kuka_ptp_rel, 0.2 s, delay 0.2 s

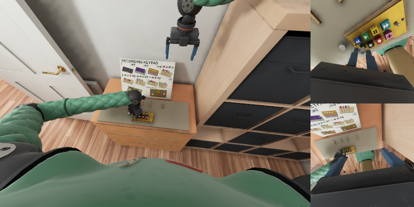R joints 127 30 -126 120 113 -63 74, 637 -61 461, 0 0 -100, 0 -100 0, 110. L joints 39 49 -74 124 52 -95 26, 492 188 62, -9 10 -99, -71 -70 -1, 24. Torso joints 839. Camera 133 9 804, 54 5 -84, 10 -100 0

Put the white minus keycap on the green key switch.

L: PTP_REL {A1 -0.05, A2 -0.13, A3 -0.05, A4 0.03, A5 -0.08, A6 -0.05, A7 0.13}
L: GRIP(21.7)
